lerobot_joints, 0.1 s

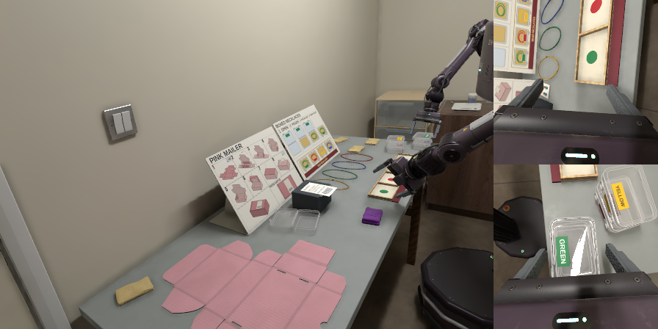R joints 46 105 -100 120 -21 12 23, 267 -354 64, 24 45 -86, 95 -30 10, 102. L joints 43 85 -89 104 -4 15 -11, 451 306 82, 53 -56 -63, -67 18 -72, 110. Torso joints 799. Base. Camera 504 1421 605, 38 -85 -36, -92 -37 -11
{"right_j1.pos": 46.1, "right_j2.pos": 105.0, "right_j3.pos": -99.7, "right_j4.pos": 119.7, "right_j5.pos": -20.6, "right_j6.pos": 11.8, "right_j7.pos": 23.1, "right_grip.pos": 93, "left_j1.pos": 43.0, "left_j2.pos": 85.3, "left_j3.pos": -88.7, "left_j4.pos": 104.3, "left_j5.pos": -3.9, "left_j6.pos": 15.4, "left_j7.pos": -11.4, "left_grip.pos": 100, "t1.pos": 798.8, "forward.pos": 0.0, "left.pos": 0.0, "turn_left.pos": 0.0}

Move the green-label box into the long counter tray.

{"right_j1.pos": 46.1, "right_j2.pos": 105.1, "right_j3.pos": -99.7, "right_j4.pos": 119.8, "right_j5.pos": -20.6, "right_j6.pos": 11.8, "right_j7.pos": 23.1, "right_grip.pos": 56, "left_j1.pos": 43.0, "left_j2.pos": 85.4, "left_j3.pos": -88.7, "left_j4.pos": 104.4, "left_j5.pos": -3.9, "left_j6.pos": 15.4, "left_j7.pos": -11.4, "left_grip.pos": 100, "t1.pos": 798.8, "forward.pos": 0.0, "left.pos": 0.2, "turn_left.pos": 0.0}
